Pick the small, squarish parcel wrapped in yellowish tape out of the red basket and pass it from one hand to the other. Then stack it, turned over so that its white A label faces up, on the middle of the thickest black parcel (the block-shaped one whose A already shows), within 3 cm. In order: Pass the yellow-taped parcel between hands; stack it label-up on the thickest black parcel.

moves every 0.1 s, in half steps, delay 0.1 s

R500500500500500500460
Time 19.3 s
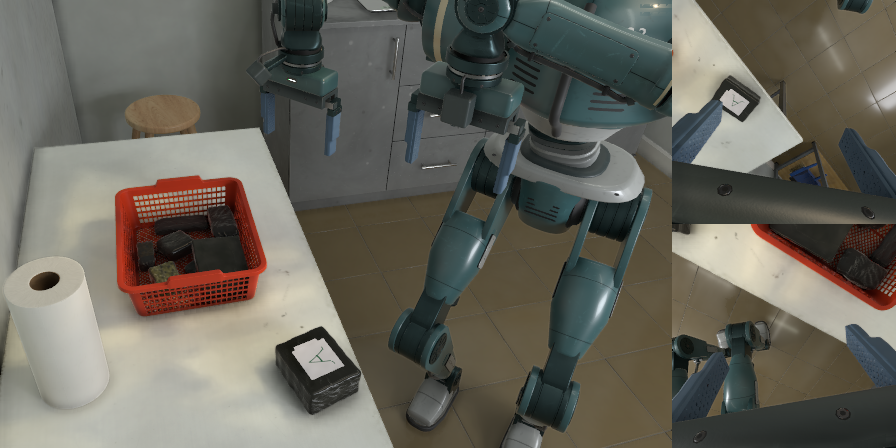C538 R493632476500600500414501551110e487570551 L544607419500600500586501448110e613570394

R495504504
R486508509500502500500
R477516513498506501500e501540517
R470522520498506501500e509512521
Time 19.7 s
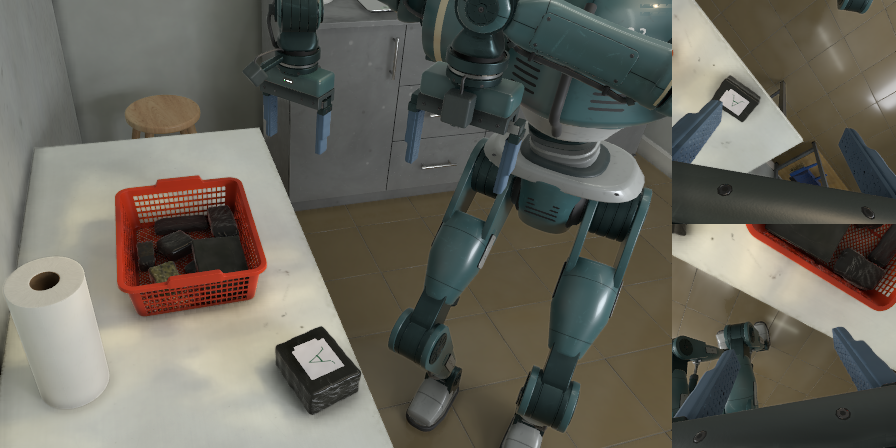C538 R491633477500600499415501553084e487573552 L544607419500600500586501448110e613570394

R465526524498506501500e516480523
R450534534498510504500e525452524
R433546542498514504500
R424548537498516504500
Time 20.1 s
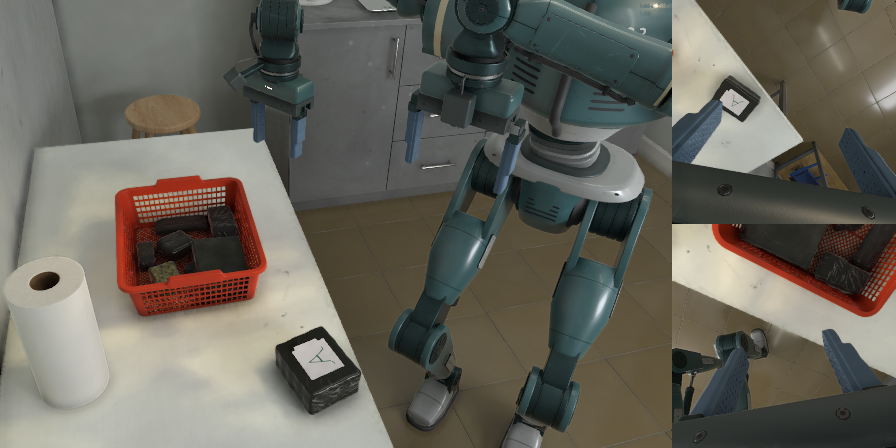C538 R482640483498600498418500558070e490571557 L544608419499600500586501448110e613570394

R425548523497516503500
R429546496495516504500
R435540468497516505500
R439534444498514504500
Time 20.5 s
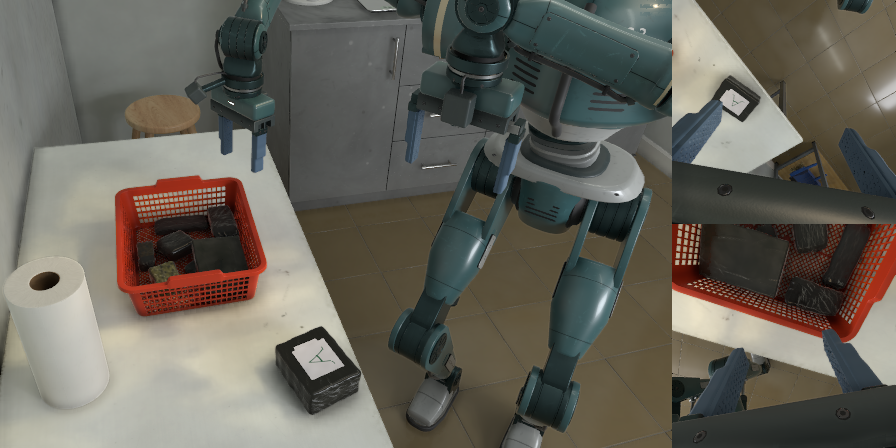C538 R466650485496600495426500567070e490571557 L544607419499600500586501448110e613570394

R441532432498514504500e473676445
R443532425497516505500e485656425
R444530416497516505500e489616405
R447534420497516505500
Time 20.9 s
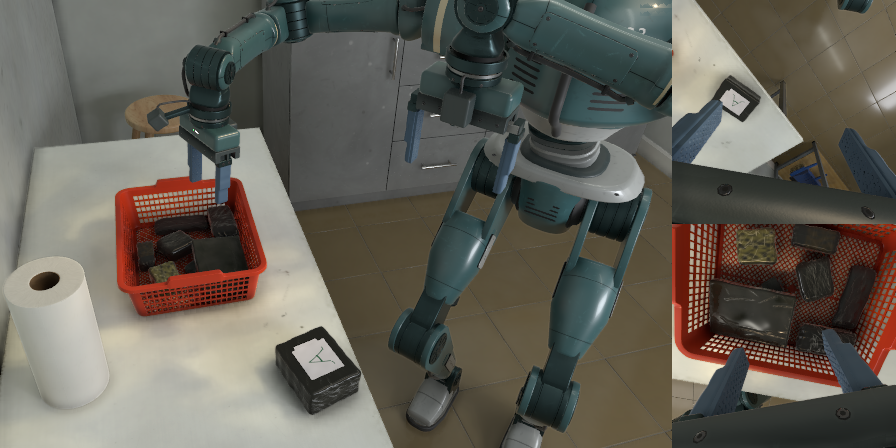C538 R453657471492600494434500575070e485603546 L544607419499600500586501448110e613570394

R450542427497516505500
R457552442497516505500
R466562456497514505500
R473564468497514505500
